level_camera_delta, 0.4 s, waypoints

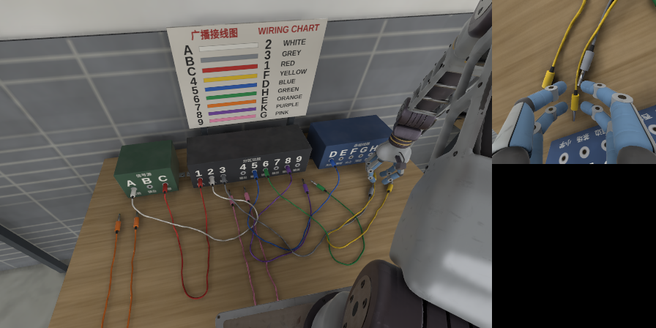R 467 604 509, -1 100 -6, -98 0 21, 20, tips 19 -18 146, 18 18 146, -18 18 146, -18 -18 146. Base. Head -10 47. Camera 637, 0 73 68, 100 0 0

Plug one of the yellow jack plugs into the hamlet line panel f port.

R500503510506509499501t500500500i500500500m500500500r500500500 B500500500
